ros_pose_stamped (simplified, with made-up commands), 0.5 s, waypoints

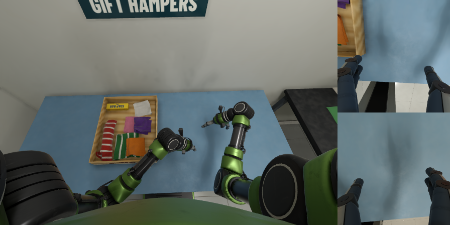R 464 -295 168, 9 0 -100, 0 -100 0, 126, tips 0 -75 145, 12 74 146, -12 74 146. L 307 -70 201, 7 0 -100, 1 -100 0, 126, tips 0 75 145, 12 -74 146, -12 -74 146. Base. Head 0 60. Camera 99 -1 984, 49 0 -87, 0 -100 0
right_pose: {position: {x: 0.4638, y: -0.2947, z: 0.1682}, orientation: {x: 0.999, y: 0.001, z: 0.044, w: 0.001}}
right_gripper: {position: 0.1261}
right_thumb: {thumb_x: 0.0000, thumb_y: -0.0750, thumb_z: 0.1452}
right_index: {index_x: 0.0115, index_y: 0.0743, index_z: 0.1464}
right_middle: {middle_x: -0.0115, middle_y: 0.0743, middle_z: 0.1465}
left_pose: {position: {x: 0.3071, y: -0.0705, z: 0.2014}, orientation: {x: 0.999, y: 0.005, z: 0.034, w: 0.000}}
left_gripper: {position: 0.1261}
left_thumb: {thumb_x: 0.0000, thumb_y: 0.0752, thumb_z: 0.1453}
left_index: {index_x: 0.0115, index_y: -0.0737, index_z: 0.1463}
left_middle: {middle_x: -0.0115, middle_y: -0.0743, middle_z: 0.1464}
base: {forward: 0.0000, left: 0.0000, turn_left: 0.000}
head: {pan: -0.001, tilt: 1.052}

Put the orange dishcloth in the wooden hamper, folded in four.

finished: true
